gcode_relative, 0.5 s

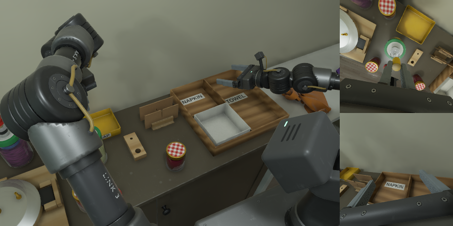R 665 -268 191, 83 44 -34, 47 -88 0, 110. L 601 306 274, 0 -1 -100, 31 -95 1, 21. Base. Camera -11 300 855, 62 -29 -73, -40 -92 3

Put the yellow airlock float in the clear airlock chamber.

T2 G91 G1 X0.5 Y2.8 Z-0.1 A0.0 B0.0 C0.0 S10.8
